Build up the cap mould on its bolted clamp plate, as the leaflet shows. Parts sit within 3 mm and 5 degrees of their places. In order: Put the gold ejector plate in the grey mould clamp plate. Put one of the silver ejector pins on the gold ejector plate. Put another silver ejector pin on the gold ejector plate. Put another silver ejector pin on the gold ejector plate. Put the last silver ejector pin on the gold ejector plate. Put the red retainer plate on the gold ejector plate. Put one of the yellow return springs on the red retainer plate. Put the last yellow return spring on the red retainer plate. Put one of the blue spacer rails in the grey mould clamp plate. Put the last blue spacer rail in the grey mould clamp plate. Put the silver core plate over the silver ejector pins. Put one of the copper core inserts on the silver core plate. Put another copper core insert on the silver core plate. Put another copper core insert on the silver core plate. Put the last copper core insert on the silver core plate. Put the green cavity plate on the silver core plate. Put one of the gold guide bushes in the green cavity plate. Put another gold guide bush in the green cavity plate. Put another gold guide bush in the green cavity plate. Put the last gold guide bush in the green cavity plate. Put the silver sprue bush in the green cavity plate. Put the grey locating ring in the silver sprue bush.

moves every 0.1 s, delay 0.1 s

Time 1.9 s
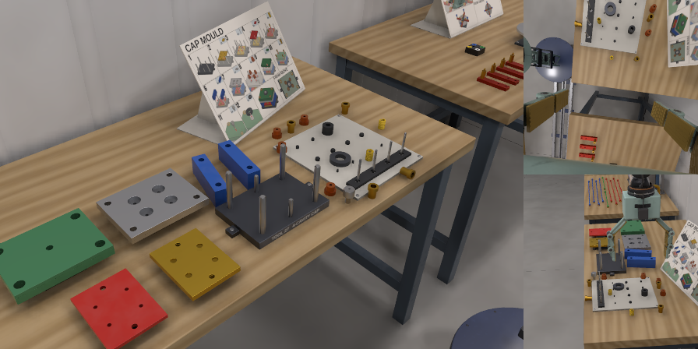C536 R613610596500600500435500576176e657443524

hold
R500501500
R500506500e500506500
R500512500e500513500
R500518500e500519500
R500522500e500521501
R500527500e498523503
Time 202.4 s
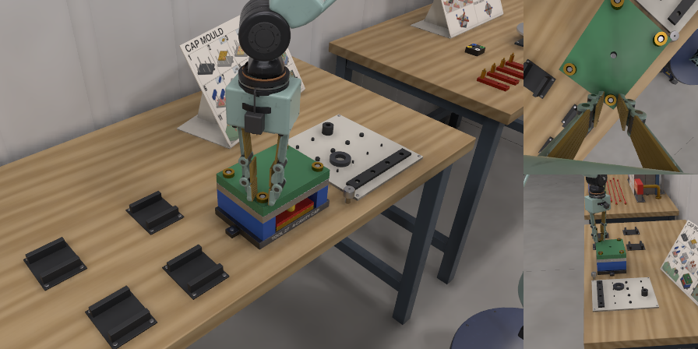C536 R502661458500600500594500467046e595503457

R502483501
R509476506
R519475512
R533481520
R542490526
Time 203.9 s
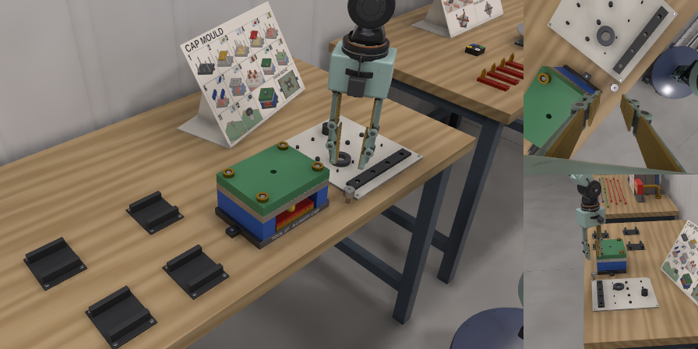C536 R553664488498600499594501467049e623486473

R502524501
R500515500
R500508499
R500505500
hold
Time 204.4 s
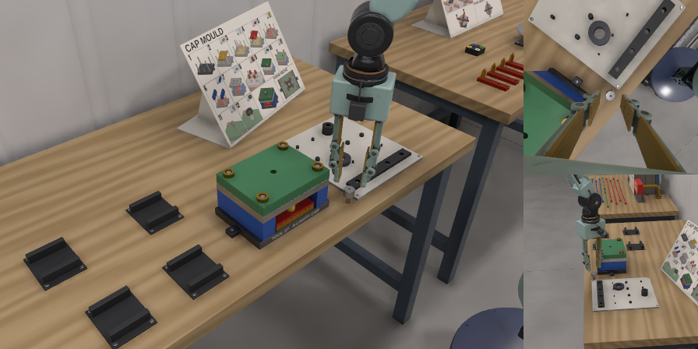C536 R554674488500600500594500467049e616490474

hold
hold
R500507500
R500514500
R500519500
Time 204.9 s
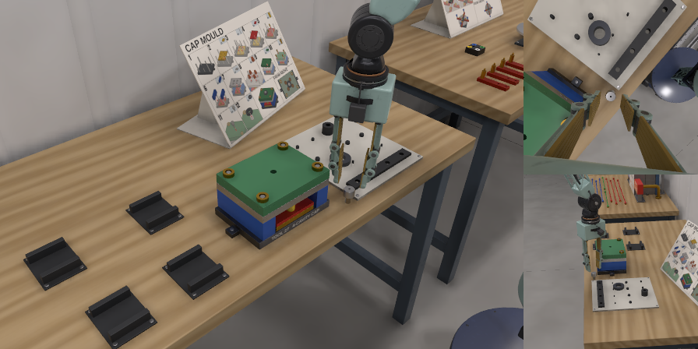C536 R554676488500600500594500467049e614492475

R500518500
R500514500
R500509500
hold
hold
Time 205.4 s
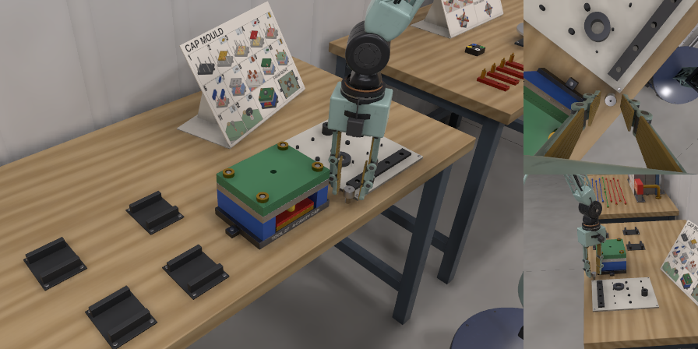C536 R554684488500600500594500467049e609495476

hold
hold
R499500500500500500460
R500500500500500500460
R500500500500500500460
hold
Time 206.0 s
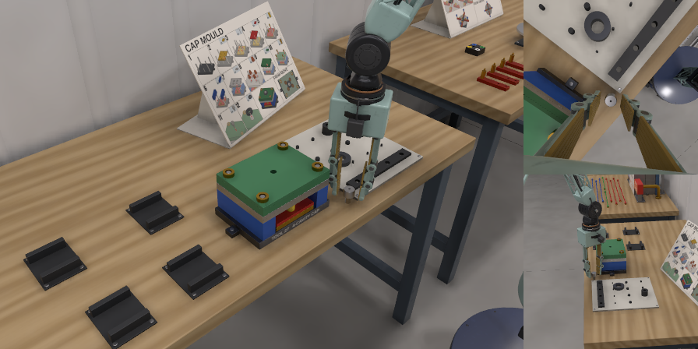C536 R554684488500600500594500467044e609495476

R500500500500500500462
hold
R500499500
R500493500
R500484500
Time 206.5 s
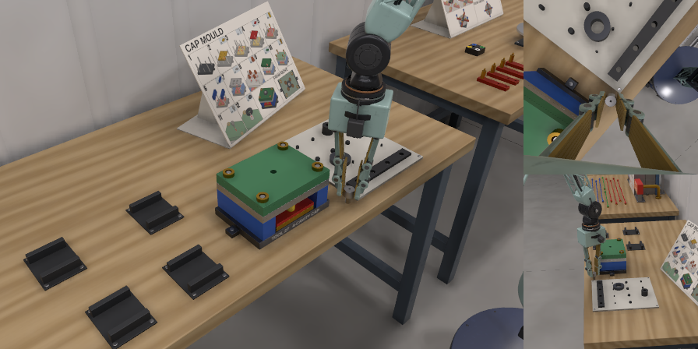C536 R554683488500600500594500467027e610494476

R500470500
R499458500
R498450500500500499500
R493450499
R481455497
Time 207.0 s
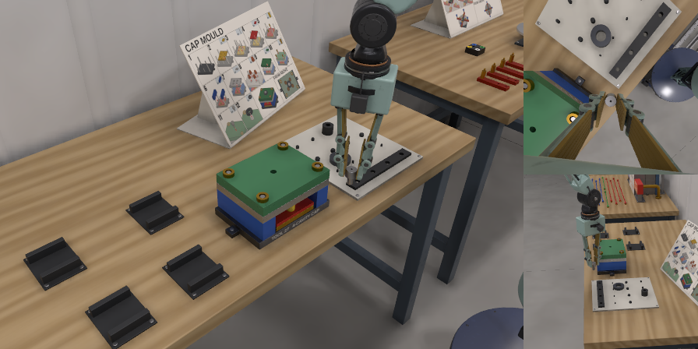C536 R553664488499600500595501467027e626485472

R469462495
R458474493
R452483492
R448490491
R447494492
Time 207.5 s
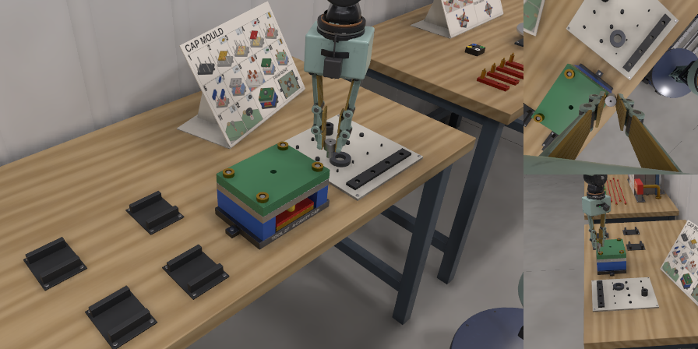C536 R534648485501600500594499467027e620487469

R448499492
R452504492
R463511493
R475516495
R487516498
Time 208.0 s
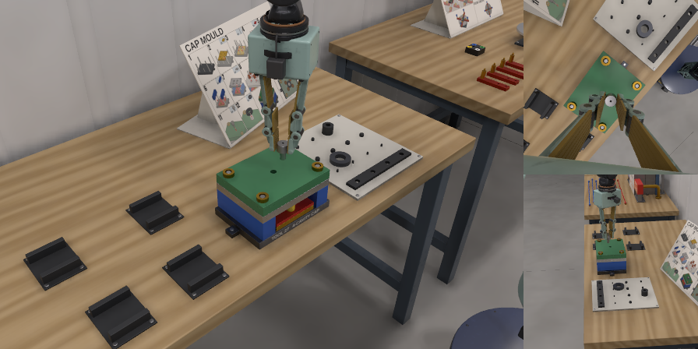C536 R511649482502600500594498467027e604497469

R495512499
R500508500
R500504500
R500501500
hold
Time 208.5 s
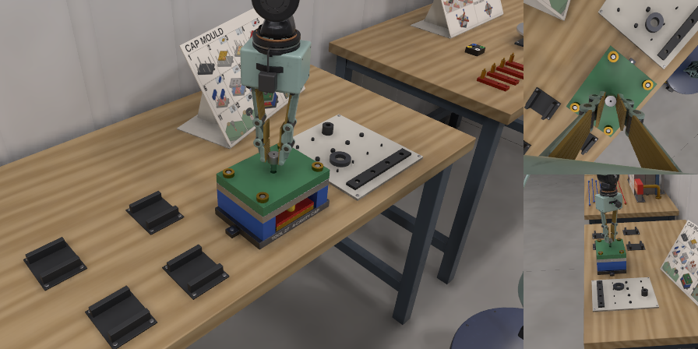C536 R509654482500600500594500467027e602498469

hold
hold
R500502500
R500504500
R500506500
R500506500
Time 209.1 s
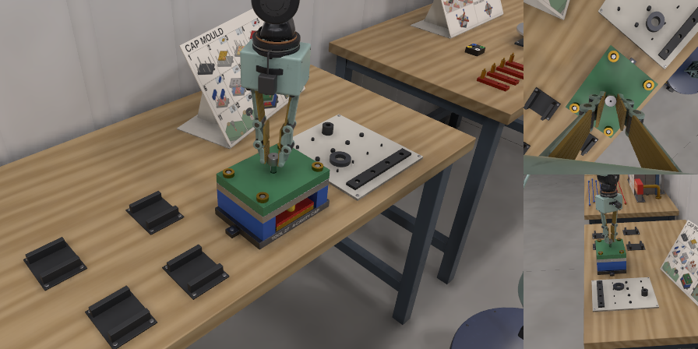C536 R509656482500600500594500467027e601499469

R500510500
R500513500
R500512500
R500508500
hold
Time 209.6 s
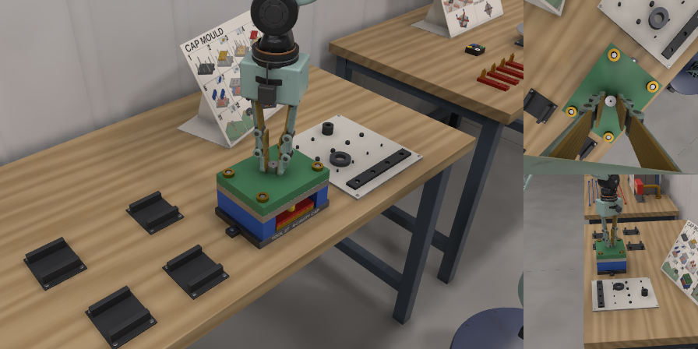C536 R509661482500600500594500467027e599501469

hold
R501500500500500500536
hold
R500499500
R499497500
R500491500
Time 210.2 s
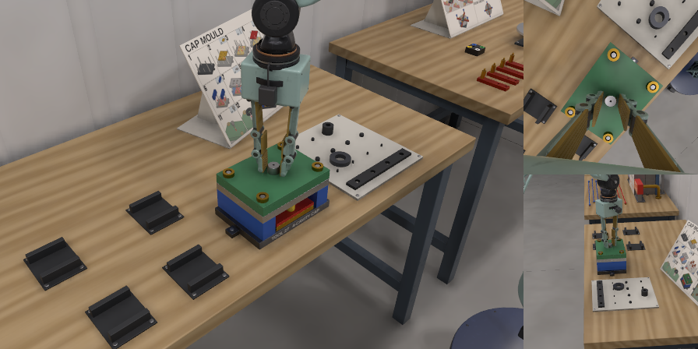C536 R509661482500600500594500467051e599501469

R501484500
R504476504500499500500
R509473509500497500500
R519480520500492500500
R527492528500487500500
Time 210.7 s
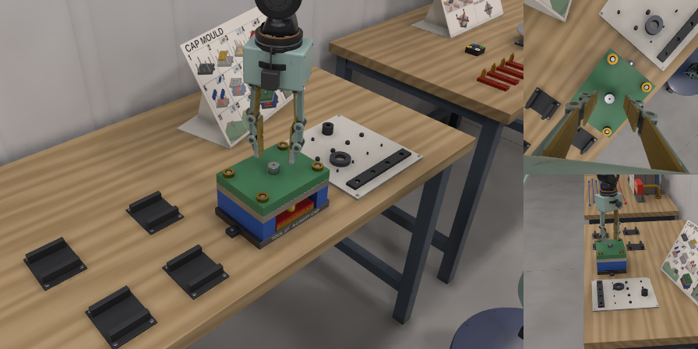C536 R513650485499600500596501473063e607495470

R531504535500484499500
R534510535500483499500
R533515535500482499500
R533515535501482499500
R532516534501482499500
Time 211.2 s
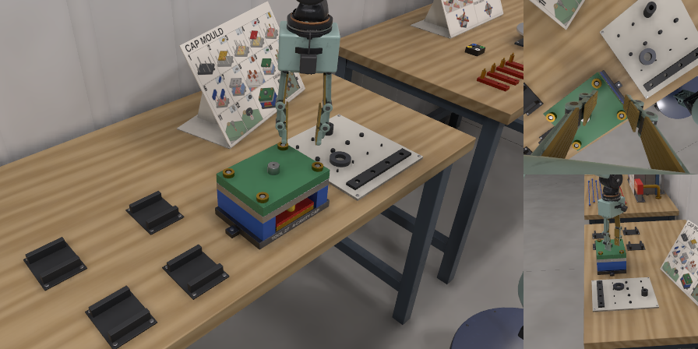C536 R529654502499600499600501501063e615491480

R533517534501482499500
R532518534502482499500
R531520533502482499500
R530524531502482499500
R527527529501483499500
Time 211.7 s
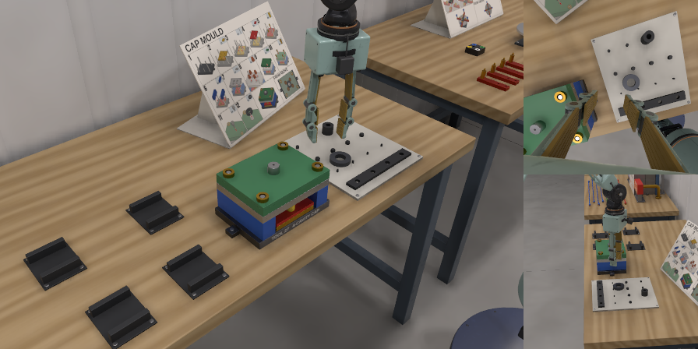C536 R546664519499600499594502534063e619492491

R521529522501487499500
R515528516502491499500
R508522508502495499500
R504516504
R501509501
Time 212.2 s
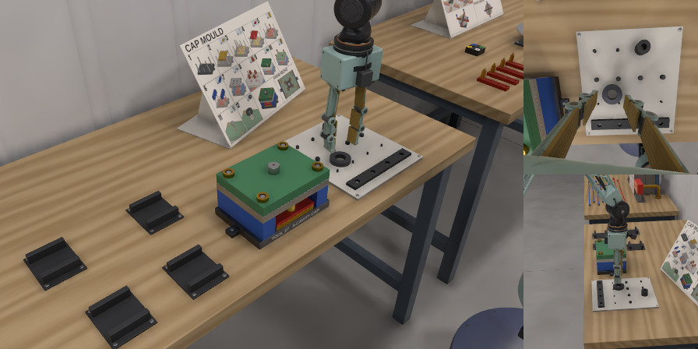C536 R554678528499600499586501551063e615496499

R500505500
R500502500
hold
hold
hold
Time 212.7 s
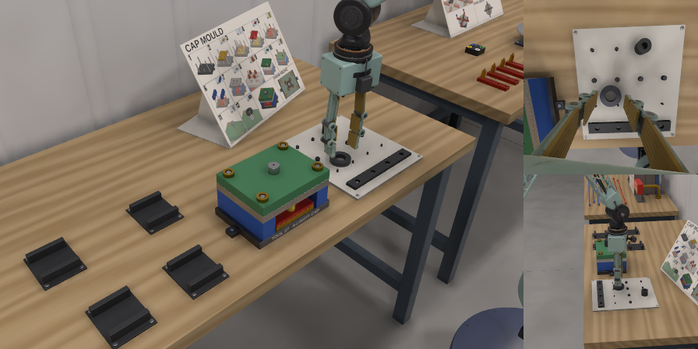C536 R554679528500600500586500551063e614497499

R500506500
R500512500
R500516500
R500516500
R500512500
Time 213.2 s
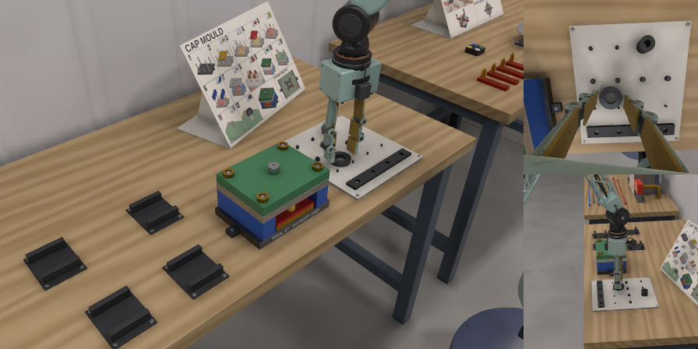C536 R554685528500600500586500551063e610500501

R500508500
hold
hold
hold
R500500500500500500460
R500501500500500500460
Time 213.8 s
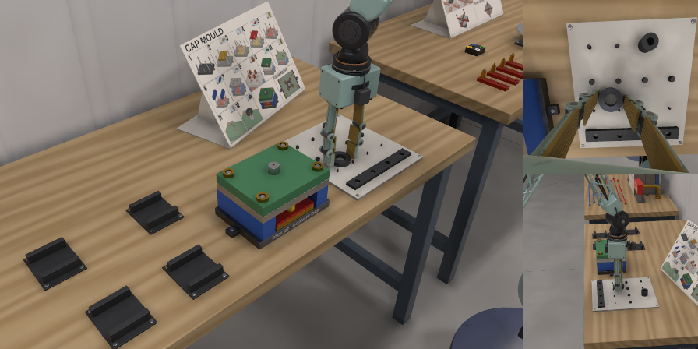C536 R554687529500600500586500551063e608501501

R500500500500500500460
R500500500500500500460
R500500500500500500490
R500500500500500500490
R500498500500500500490
R500491500500500500490
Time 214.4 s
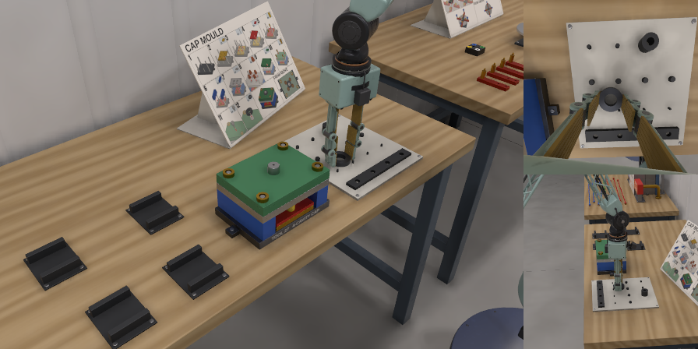C536 R554687528500600500586500551051e608501501

R500481499
R496466495
R490456490
R481454481
R472461472
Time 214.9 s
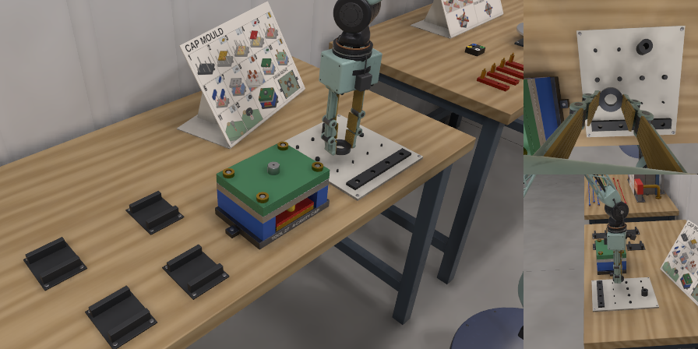C536 R552672526499600500586501551051e618493493

R467469465
R464474463
R462479461
R462482460
R461484460
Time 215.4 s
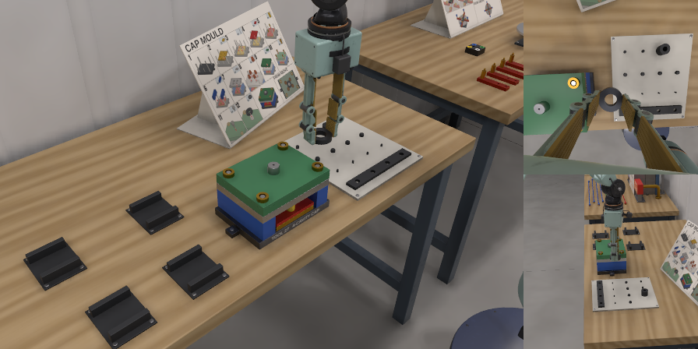C536 R534657507501600501586499551051e615492480

R461484460
R461486460
R463490461
R468499467
R475508475
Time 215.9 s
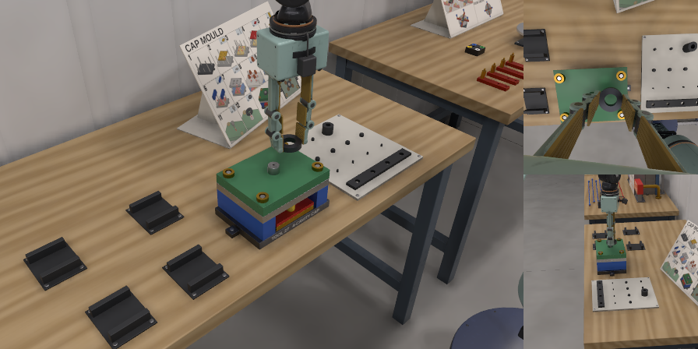C536 R514650487501600501586498551051e606496470

R486513486
R494513494
R499509499
R500505500
hold
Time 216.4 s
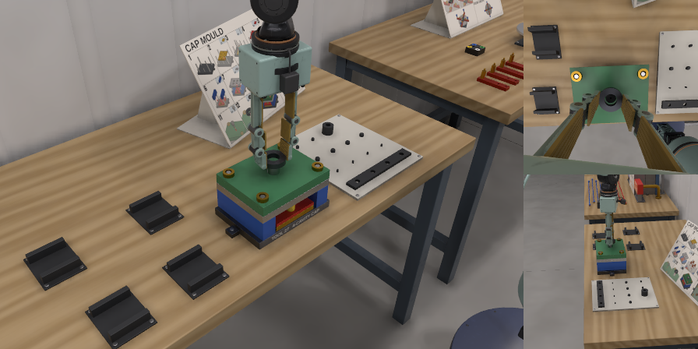C536 R509655482500600500586500551051e602499469

hold
hold
R500501500
R500502499
R500503499
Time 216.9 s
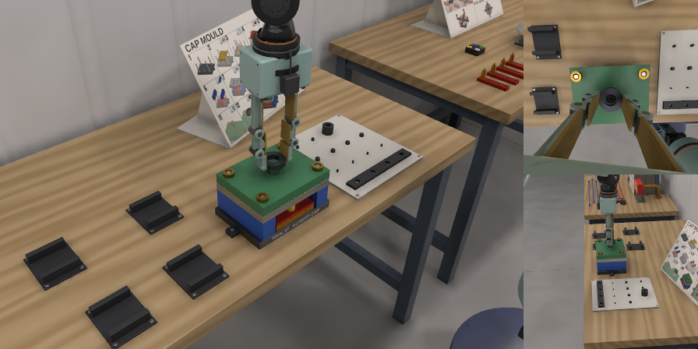C536 R509656482500600500586500551051e601499469

R501503499
R501504500
R500505500
R500508500
R500510500
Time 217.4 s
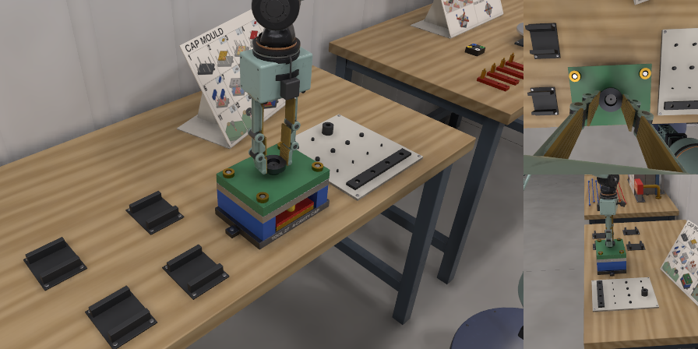C536 R509660481500600500586500551051e600500469

R500508500
R500505500
hold
hold
R500500500500500500540
R500499500
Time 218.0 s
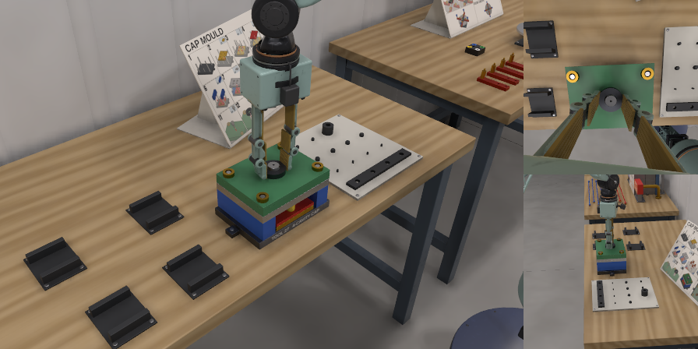C536 R509661481500600500586500551051e599501469

hold
R500497500
R500492500
R500484500
R501471500
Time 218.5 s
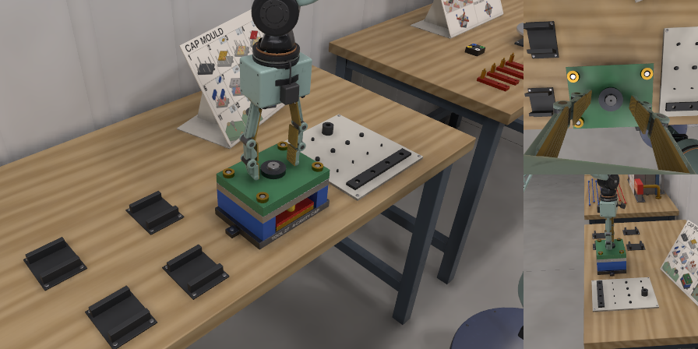C536 R509659481500600500586500551091e601500469

R502460500
R505453500
R508454499
R514462499
R519471498
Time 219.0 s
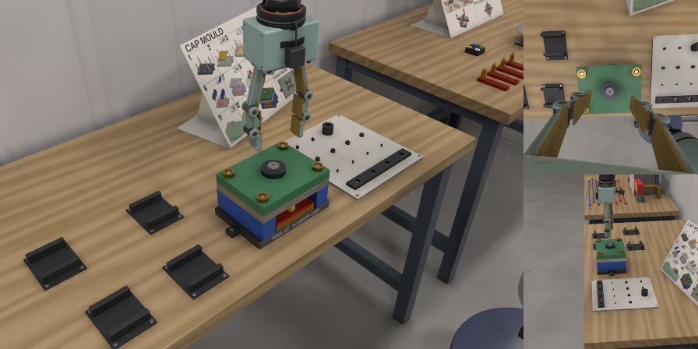C536 R511637481499600500586501551091e614491467

R521486498
R522496498
R515504499
R508506499
R502506499
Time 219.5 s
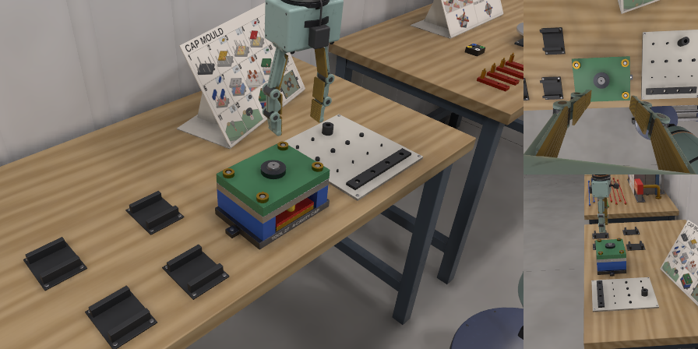C536 R521633480499600500586501551091e621486467

R501504500
hold
hold
hold
hold
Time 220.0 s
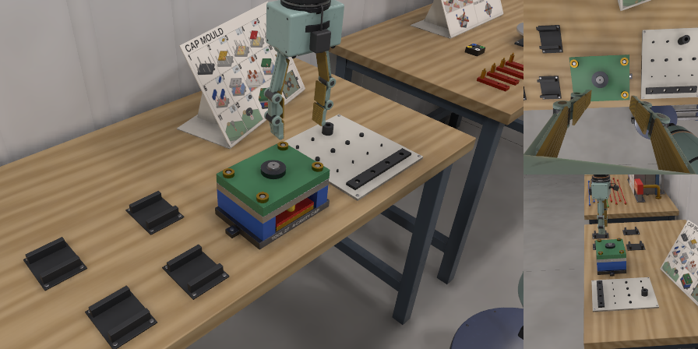C536 R521634480500600500586500551091e621487467

hold
hold
hold
hold
hold
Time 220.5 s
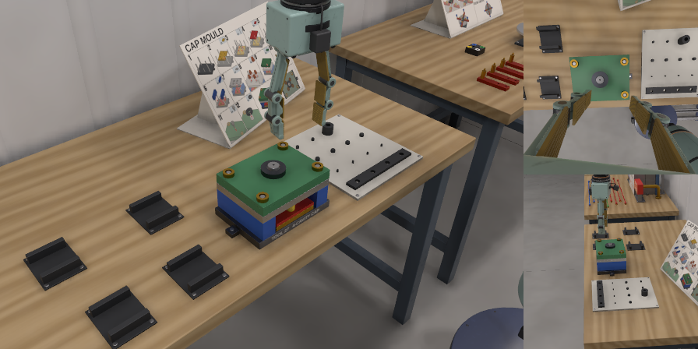C536 R521634480500600500586500551091e620487467

hold
hold
hold
hold
hold
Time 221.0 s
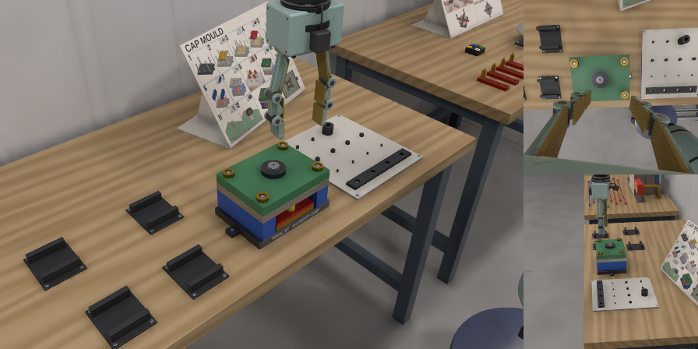C536 R521634480500600500586500551091e620487467

done
